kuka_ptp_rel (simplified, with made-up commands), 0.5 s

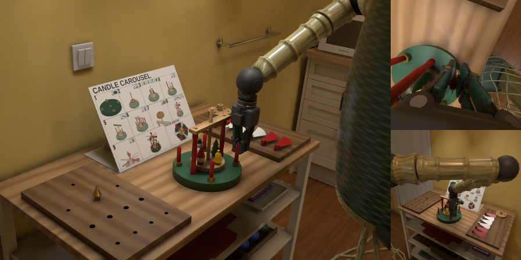R joints 103 72 43 124 71 58 -19, 518 -395 99, 2 1 -100, -97 26 -1, 13. Torso joints 826. Base. Camera 143 893 752, 36 -84 -41, -91 -41 6

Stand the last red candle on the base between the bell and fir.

PTP_REL {A1 -1.37, A2 -0.59, A3 0.20, A4 -0.63, A5 -0.72, A6 -0.90, A7 0.46}
GRIP(0.0)
